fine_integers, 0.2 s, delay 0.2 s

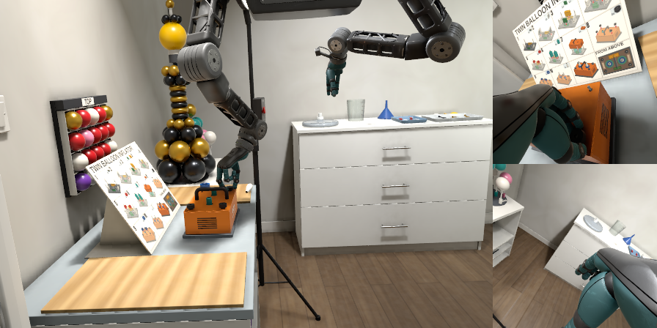R 370 -139 394, 0 0 -100, 100 -1 0, 96, tips 15 -12 123, 21 106 124, 4 106 125, -13 107 122. L 69 263 105, -1 0 -100, 58 -82 0, 21, tips 14 -28 125, 24 -64 126, 6 -64 126, -10 -40 66. Base. Camera -1239 100 476, 97 7 -22, 6 -100 -6
37030,-13941,39393,-22308,-22116,12,9600,1495,-1203,12306,2111,10565,12424,395,10633,12532,-1255,10668,12163,6878,26322,10530,29941,9490,-148,2112,1423,-2784,12480,2400,-6373,12579,613,-6419,12581,-995,-4000,6564,0,0,0

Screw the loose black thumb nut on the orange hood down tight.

37033,-13898,39403,-22304,-22113,4,9600,1492,-1200,12307,2112,10562,12425,393,10631,12533,-1256,10666,12164,6776,26445,10579,28556,13188,-170,370,1503,-3434,12354,2360,-5771,12543,619,-5945,12477,-993,-4000,6574,-25,-3,0
